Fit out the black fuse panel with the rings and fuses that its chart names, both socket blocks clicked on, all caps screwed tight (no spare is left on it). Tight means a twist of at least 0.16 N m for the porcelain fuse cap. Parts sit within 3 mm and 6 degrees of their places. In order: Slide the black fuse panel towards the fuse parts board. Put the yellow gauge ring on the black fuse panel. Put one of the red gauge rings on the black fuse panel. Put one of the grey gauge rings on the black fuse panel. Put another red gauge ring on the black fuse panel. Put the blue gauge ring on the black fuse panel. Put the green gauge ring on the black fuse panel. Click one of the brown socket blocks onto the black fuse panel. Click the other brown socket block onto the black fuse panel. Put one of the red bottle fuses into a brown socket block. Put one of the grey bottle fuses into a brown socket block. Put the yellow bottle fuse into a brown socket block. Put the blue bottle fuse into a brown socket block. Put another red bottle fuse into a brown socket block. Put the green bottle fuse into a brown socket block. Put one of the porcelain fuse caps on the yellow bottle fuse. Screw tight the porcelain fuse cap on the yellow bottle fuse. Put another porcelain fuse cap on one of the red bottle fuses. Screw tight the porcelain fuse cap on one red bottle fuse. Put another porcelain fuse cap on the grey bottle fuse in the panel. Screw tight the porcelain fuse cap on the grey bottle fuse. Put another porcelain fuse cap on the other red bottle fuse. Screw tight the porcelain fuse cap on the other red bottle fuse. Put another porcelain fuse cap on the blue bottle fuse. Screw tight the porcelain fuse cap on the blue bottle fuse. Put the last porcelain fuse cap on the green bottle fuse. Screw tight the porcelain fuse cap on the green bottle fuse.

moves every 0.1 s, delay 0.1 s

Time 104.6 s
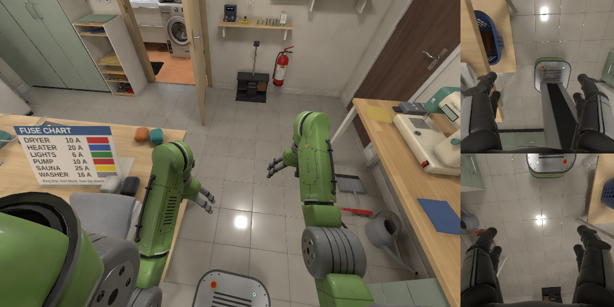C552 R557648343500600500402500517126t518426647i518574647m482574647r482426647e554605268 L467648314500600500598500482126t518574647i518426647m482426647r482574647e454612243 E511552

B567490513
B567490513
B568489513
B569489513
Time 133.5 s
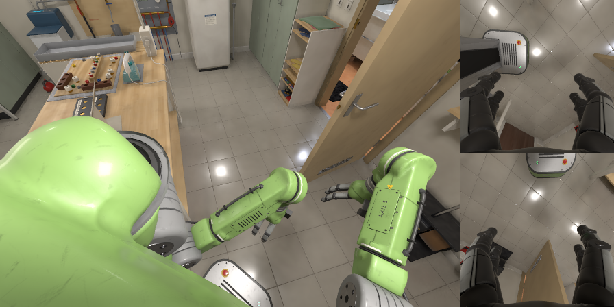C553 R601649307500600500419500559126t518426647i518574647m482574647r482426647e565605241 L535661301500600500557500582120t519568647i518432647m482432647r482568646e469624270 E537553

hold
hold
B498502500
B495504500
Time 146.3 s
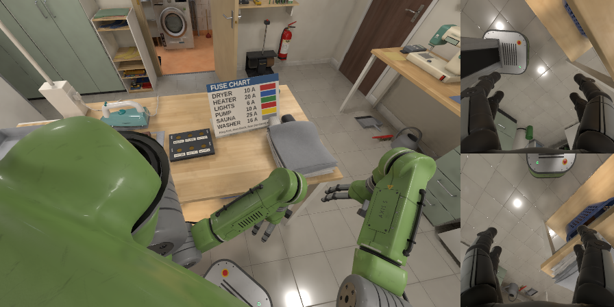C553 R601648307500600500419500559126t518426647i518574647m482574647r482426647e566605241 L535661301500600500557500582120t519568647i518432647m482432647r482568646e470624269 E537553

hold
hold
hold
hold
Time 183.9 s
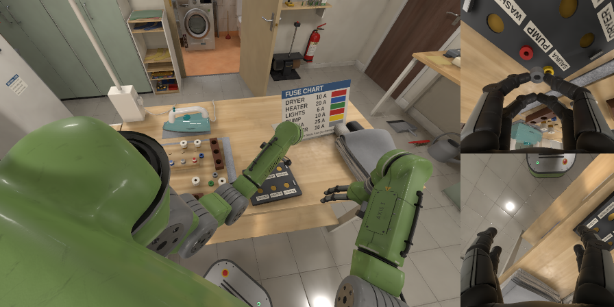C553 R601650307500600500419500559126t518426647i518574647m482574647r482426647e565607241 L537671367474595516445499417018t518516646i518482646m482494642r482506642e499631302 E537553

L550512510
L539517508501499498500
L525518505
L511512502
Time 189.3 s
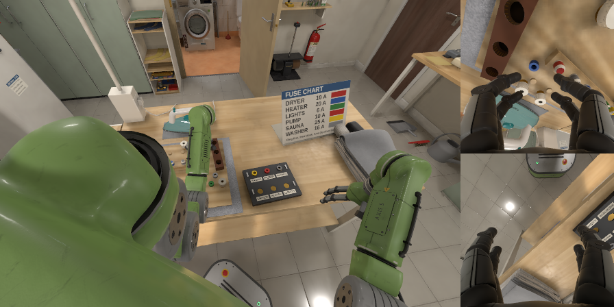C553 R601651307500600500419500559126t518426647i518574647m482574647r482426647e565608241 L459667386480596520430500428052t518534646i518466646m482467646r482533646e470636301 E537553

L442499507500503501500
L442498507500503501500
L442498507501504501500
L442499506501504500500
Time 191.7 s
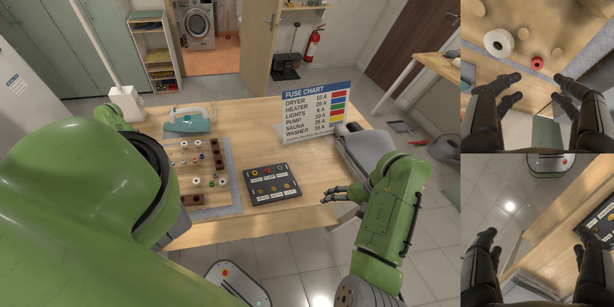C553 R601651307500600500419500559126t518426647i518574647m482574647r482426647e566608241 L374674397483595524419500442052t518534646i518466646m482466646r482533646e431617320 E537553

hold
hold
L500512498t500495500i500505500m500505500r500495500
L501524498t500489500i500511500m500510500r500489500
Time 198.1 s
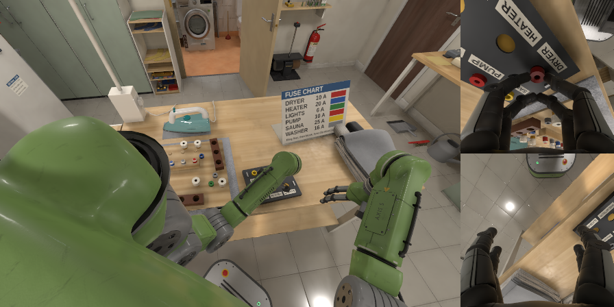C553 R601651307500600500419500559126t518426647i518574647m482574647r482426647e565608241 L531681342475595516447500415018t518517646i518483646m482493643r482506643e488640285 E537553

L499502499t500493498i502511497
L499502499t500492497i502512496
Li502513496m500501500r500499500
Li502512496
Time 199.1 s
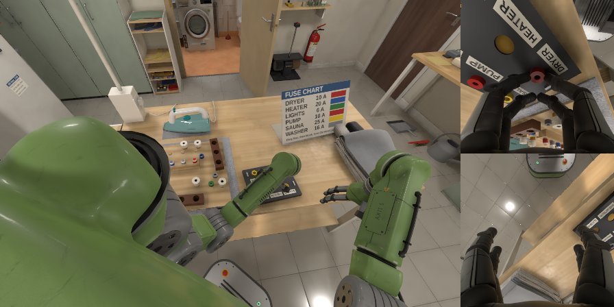C553 R601651307500600500419500559126t518426647i518574647m482574647r482426647e565608241 L531682342475596516447500415019t518517646i518482647m482491643r482508643e488640285 E537553

L499501499t500501500i500498500m500498500r500502500
Lt500502500i500497500m500497500r500503500
Lt500503500i500496500m500497500r500503500
Lt500510500i500489500m500488502r500513502
Lt500517501i500483501m500482503r500519503
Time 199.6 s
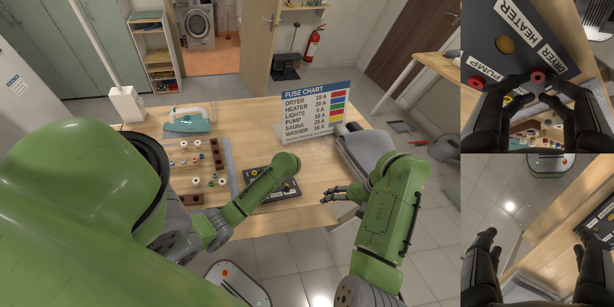C553 R601651307500600500419500559126t518426647i518574647m482574647r482426647e565608241 L531682342475596516447500415022t518520646i518481646m482488643r482511643e488640285 E537553

L499494499t500517501i500482501m500484503r500517503
L498484500500501500500t500513500i500486500m500490501
L490475506500504500500t500501500i500496500m500495501r500505501
L476471515500509501500t500495500i500504500
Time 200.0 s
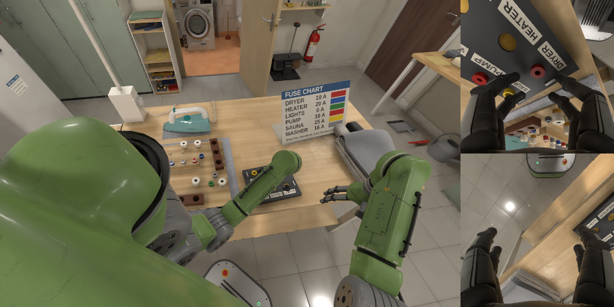C553 R601651307500600500419500559126t518426647i518574647m482574647r482426647e565608241 L531678343475596516446500416059t518538647i518463646m482471646r482529646e488639285 E537553

L465474524500513501500t500494500i500506500
L458481529500516500500t500496500m500499500r500501500
L455489532500517500500
L454493533501518501500
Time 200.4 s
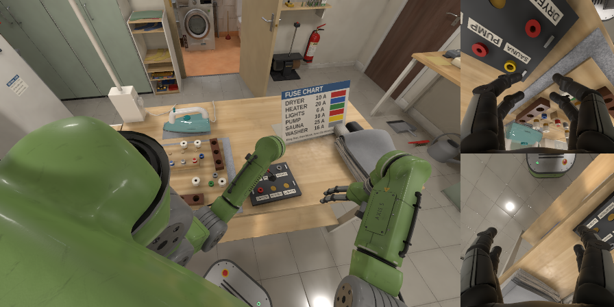C553 R601651307500600500419500559126t518426647i518574647m482574647r482426647e565608241 L516669353479596520431500428048t518532647i518468646m482469647r482530647e484637286 E537553

L455496532501518501500
L455497532501518501500
L454498532501518500500
L454499532501518500500
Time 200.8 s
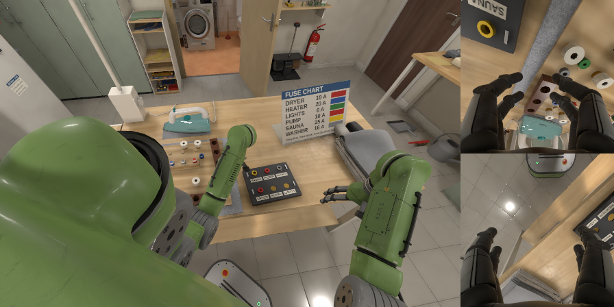C553 R601651307500600500419500559126t518426647i518574647m482574647r482426647e565608241 L498668366485596525415500448047t518531647i518468646m482469647r482531647e478639286 E537553

L454500532501518500500
L454500532501517501500
L454500533501517501500
L455501533501516501500
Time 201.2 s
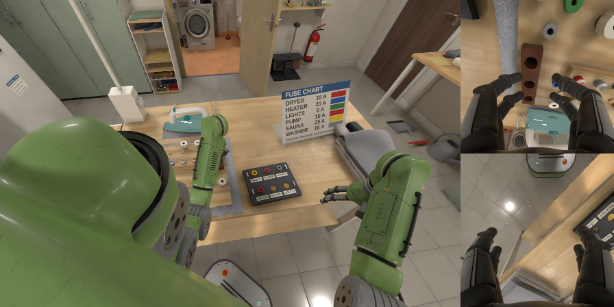C553 R601651307500600500419500559126t518426647i518574647m482574647r482426647e565608241 L479668380492596528404500471047t518531647i518468646m482469647r482531647e474639291 E537553

L460503529501514500500
L468505522500511500500
L479505514500507500500
hold
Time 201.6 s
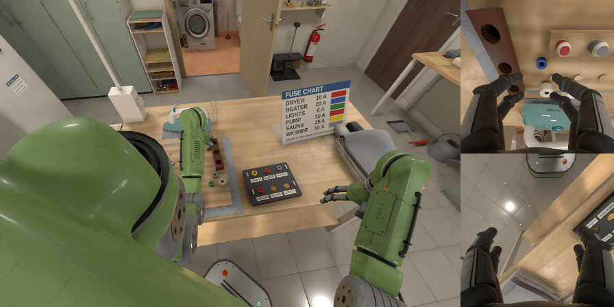C553 R601651307500600500419500559126t518426647i518574647m482574647r482426647e565608241 L464670391497596529401500489047t518531647i518469646m482469647r482531647e469636299 E537553

L498499500
hold
hold
hold
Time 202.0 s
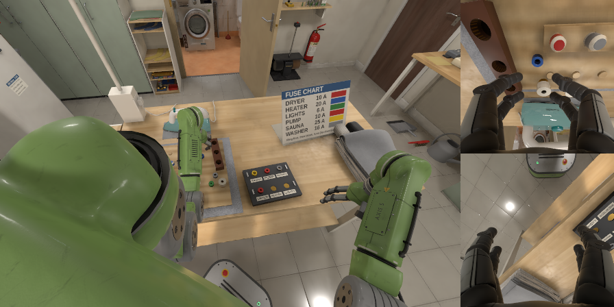C553 R601651307500600500419500559126t518426647i518574647m482574647r482426647e565608241 L463670392497596529400500490047t518531647i518469646m482469647r482531647e468636301 E537553

hold
L501499499
Le500488495
L501499498
hold
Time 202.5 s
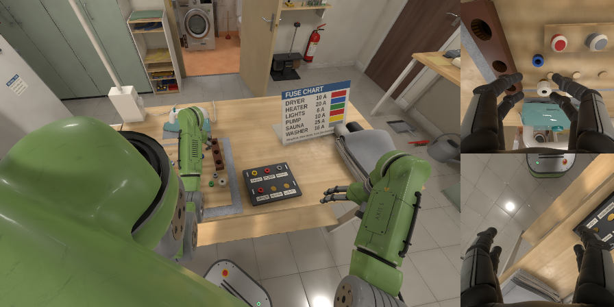C553 R601651307500600500419500559126t518426647i518574647m482574647r482426647e565608241 L463670392497596529400500490047t518531647i518469646m482469647r482531647e468636301 E537553

hold
L499510499t500497500i500503500m500503500r500497500
L499520499t500495500i500505500m500505500r500495500
L499526499t500495500m500505500r500495500
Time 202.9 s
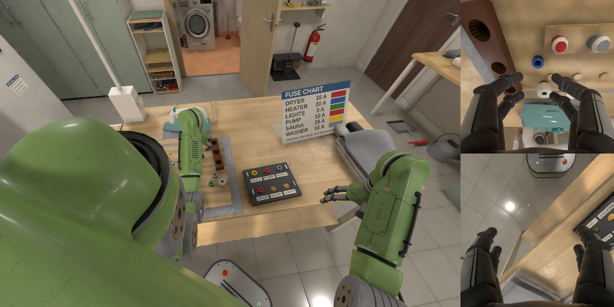C553 R601651307500600500419500559126t518426647i518574647m482574647r482426647e565608241 L463673392497596529400500490043t518529647i518470646m482470647r482529647e468637300 E537553

L500523499t500496500i500505500m500504500r500496500
L500518498t500496499i500505499m500506499r500494499
L500512498t500499500i500501500m500501500r500499500
L500505498i500501500
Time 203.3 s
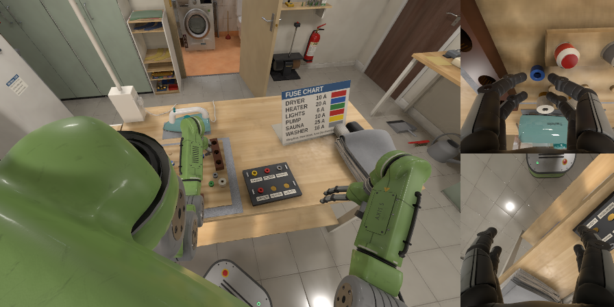C553 R601651307500600500419500559126t518426647i518574647m482574647r482426647e565608241 L463682391497596529400500490032t518524646i518476646m482477646r482523646e468638298 E537553

hold
L500499499
hold
Lt500497500i500502500m500503500r500497500
Lt500495500i500504500m500505500r500495500
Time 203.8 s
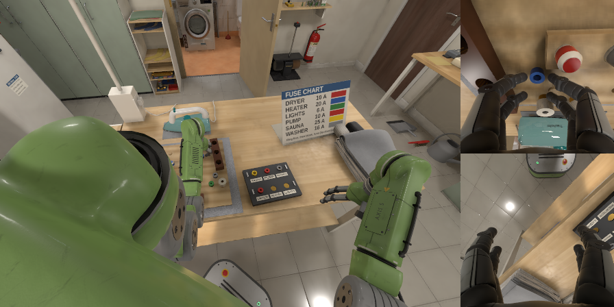C553 R601651307500600500419500559126t518426647i518574647m482574647r482426647e565608241 L463683392497596529400500490032t518524647i518476646m482475647r482524647e468639298 E537553

Lt500495500m500505500r500495500
Lt500495500i500504500m500505500r500495500
Lt500496500i500504500m500505500r500495500
Lt500499500i500500501m500501500r500499500
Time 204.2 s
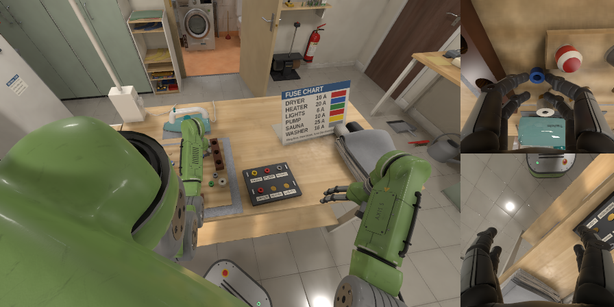C553 R601651307500600500419500559126t518426647i518574647m482574647r482426647e565608241 L463683392497596529400500490023t518518647i518480646m482481647r482518647e468639298 E537553

Lt500496498i500506498m500505498r500495498
Lt500492496i500513495m500511495r500489495
L500498499t500489495i500517493m500515494r500485494
L500489499m500511496r500489496
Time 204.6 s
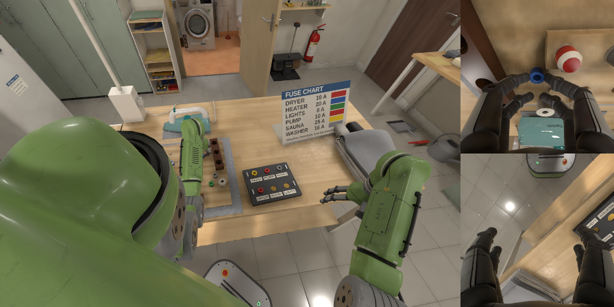C553 R601651307500600500419500559126t518426647i518574647m482574647r482426647e565608241 L463683392497596529400500490020t518517646i518481646m482490643r482510643e468639298 E537553

L502479498t500489496
L513474492
L526475485
L538483479i500516495
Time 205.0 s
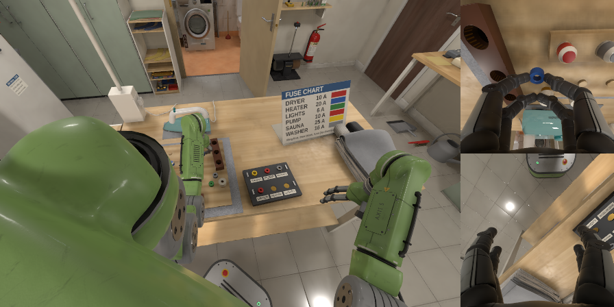C553 R601651307500600500419500559126t518426647i518574647m482574647r482426647e565608241 L466675390497596529400500490019t518517646i518482645m482494642r482506642e469638298 E537553

L546493475
L549499473
L549500473500501500500
L548499474
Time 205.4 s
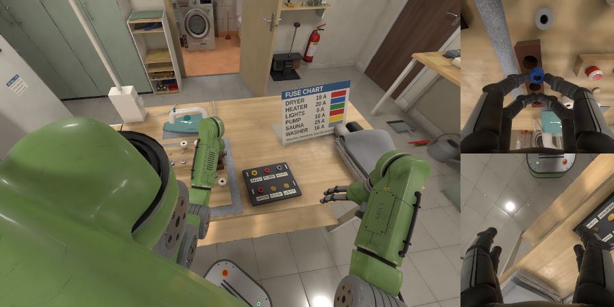C553 R601651307500600500419500559126t518426647i518574647m482574647r482426647e565608241 L484672381497595530400500490019t518517646i518482646m482494642r482506642e473639292 E537553

L548500474
L548500474
L548500474
L548499474
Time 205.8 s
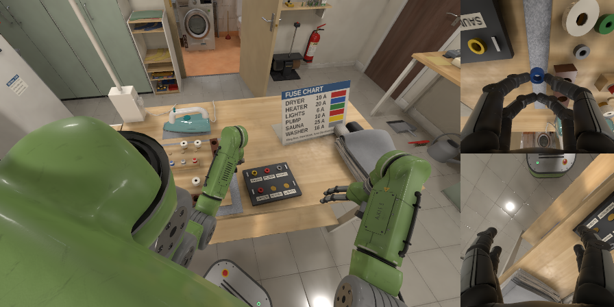C553 R601651307500600500419500559126t518426647i518574647m482574647r482426647e565608241 L504673370497595530400499491019t518517646i518482646m482494642r482506642e476640286 E537553

L548499474
L548499473
L548500474
L548500474
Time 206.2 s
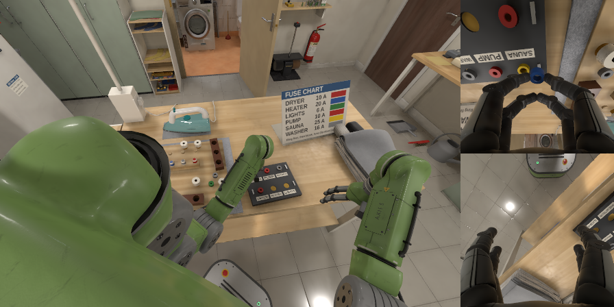C553 R601651307500600500419500559126t518426647i518574647m482574647r482426647e565608241 L524673360497595530400499491019t518517646i518482646m482494642r482506642e481640285 E537553

L548500474
L547501474
L543506476
L529515484
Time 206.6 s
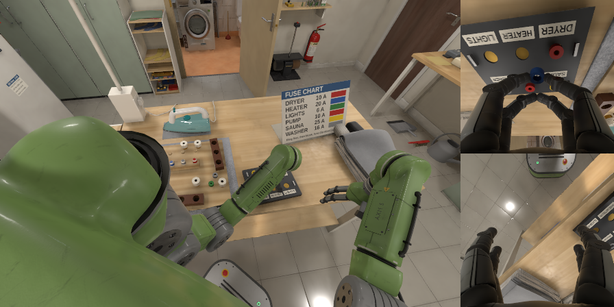C553 R601651307500600500419500559126t518426647i518574647m482574647r482426647e565608241 L544673350497595530400499491019t518517646i518482646m482494642r482506642e488639286 E537553

L513521492
L502517497
L499507499500500499500
hold
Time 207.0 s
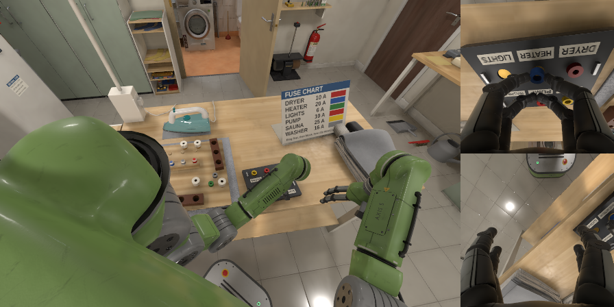C553 R601651307500600500419500559126t518426647i518574647m482574647r482426647e565608241 L550680347497595530400499491019t518517646i518482646m482494642r482506642e491639285 E537553

hold
L499499500
hold
L498499500
L498499500
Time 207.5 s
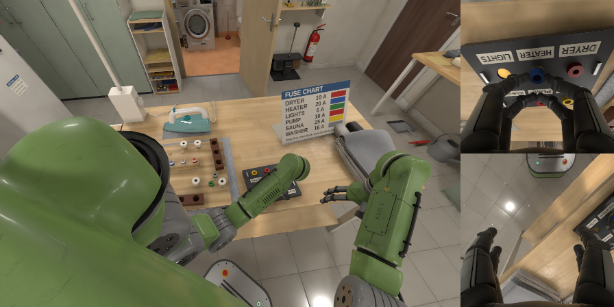C553 R601651307500600500419500559126t518426647i518574647m482574647r482426647e565608241 L550680347497595530400500491019t518517646i518482646m482494642r482506642e491639285 E537553

L498499500
hold
hold
hold
L499501500499500499500
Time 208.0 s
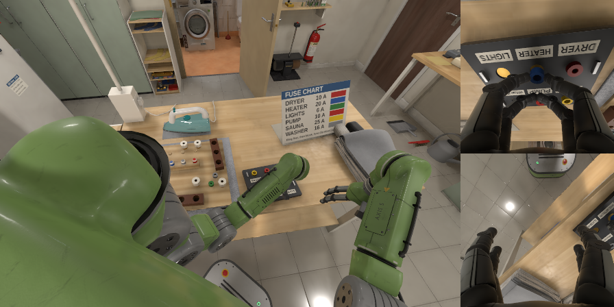C553 R601651307500600500419500559126t518426647i518574647m482574647r482426647e565608241 L549680348497595530400500491019t518517646i518482646m482494642r482506642e490639285 E537553

L499502500498500498500
L499502500
L499502500
L499502500
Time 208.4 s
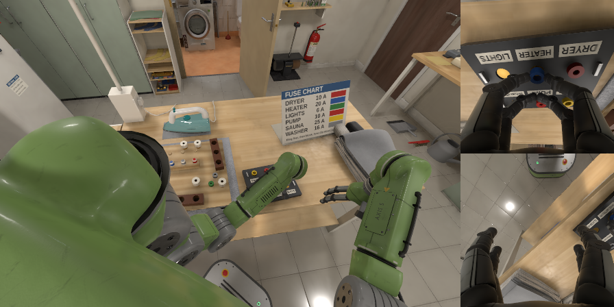C553 R601651307500600500419500559126t518426647i518574647m482574647r482426647e565608241 L549681348499596528400501491019t518517646i518482646m482494642r482506642e490640285 E537553

L499502499
L500502499
L500502499
hold
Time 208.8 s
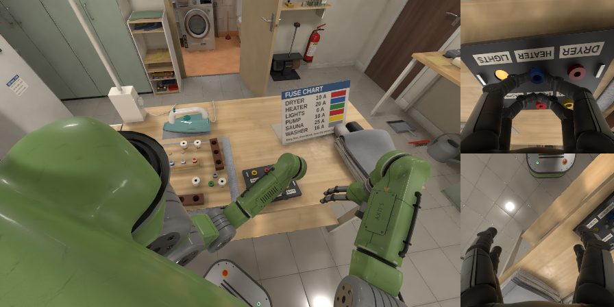C553 R601651307500600500419500559126t518426647i518574647m482574647r482426647e565608241 L549682348499596528400501491019t518517646i518482646m482494642r482506642e490640285 E537553

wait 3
L499500499
hold
hold
L499501499t500495498i500509497m500502499r500498499
Lt501500500i500501500m500501500r500499500
Lt500501500i500499500m500499500r500501500
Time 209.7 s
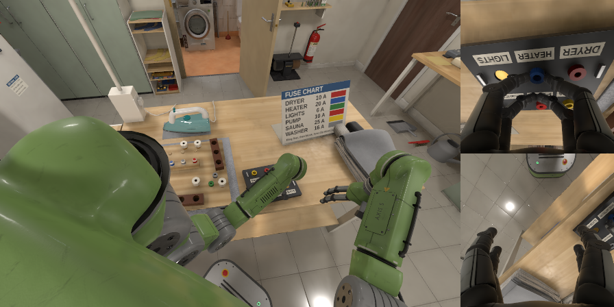C553 R601651307500600500419500559126t518426647i518574647m482574647r482426647e565608241 L549682348499596528400502491019t518517646i518482646m482493643r482506643e490640285 E537553

Lt500502500i500499500m500498500r500502500
Lt500503500i500498500m500498500r500502500
Lt500503500i500497500m500497500r500503500
Lt500510501i500490500m500486502r500514502
L499499499t500519501i500482500m500479503r500521503
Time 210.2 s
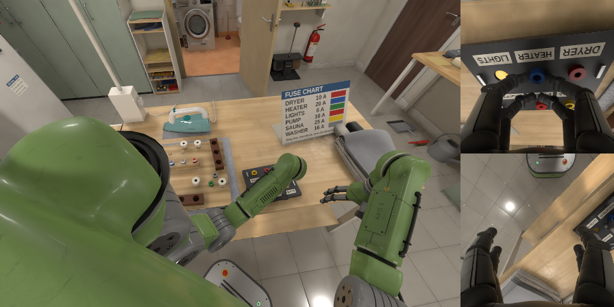C553 R601651307500600500419500559126t518426647i518574647m482574647r482426647e565608241 L549682348499596528400502491023t518519645i518480646m482491643r482509643e490640285 E537553

L497490499500499500500t500521501i500481500m500481503r500520503
L493480499500495500500t500517500i500491500m500487502r500513502
L477475500501485500500t500502500i500501501
L460478500500475501500t500494500r500503500
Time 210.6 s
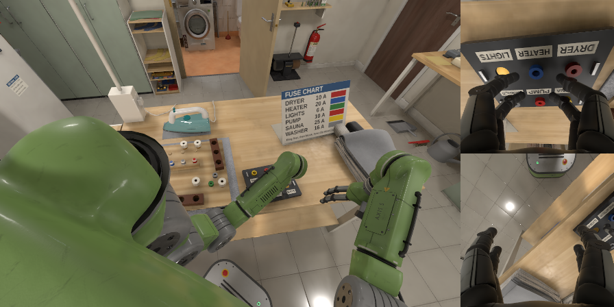C553 R601651307500600500419500559126t518426647i518574647m482574647r482426647e565608241 L548679347498596528401502488062t518540646i518462646m482470646r482530646e490639285 E537553

L448484500500467501500
L445490500500464501500t500496500i500502500m500499500r500501500
L444496500500462501500
L444498501500461501500
